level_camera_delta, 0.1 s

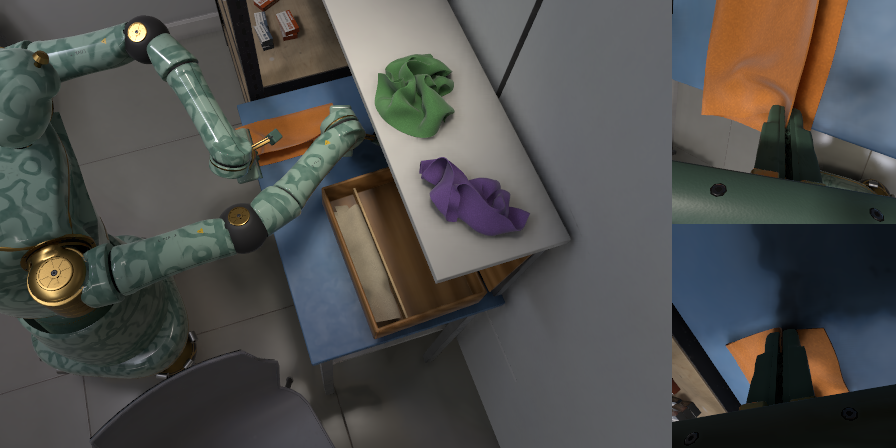R 8 1126 726, -3 84 54, 3 54 -84, 2. L -192 1117 652, 7 86 50, 26 47 -84, 2. Base. Camera 1144, 0 92 40, 100 0 0

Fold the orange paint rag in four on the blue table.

R501501500499500500499 L500500500500500500498 B500500500
